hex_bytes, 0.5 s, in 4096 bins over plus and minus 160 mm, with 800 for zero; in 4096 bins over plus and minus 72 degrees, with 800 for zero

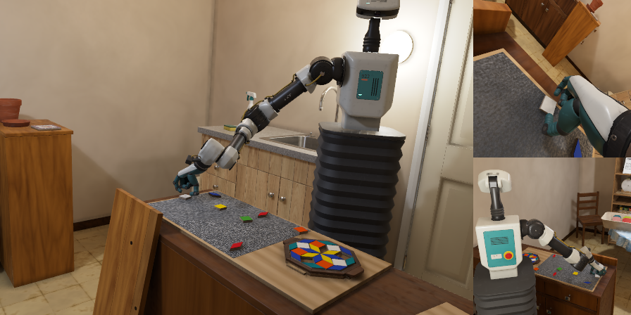R -165 471 1413, 0 100 -1, -82 1 57, 27, tips 16 18 106, 16 76 108, 7 43 74, -10 40 66, -21 39 60. Base. Camera 496, 1 21 98, 100 -7 0

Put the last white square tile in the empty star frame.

7FE80883A7FC7FD805B76800800800800800800800800800800800800800800800800800800
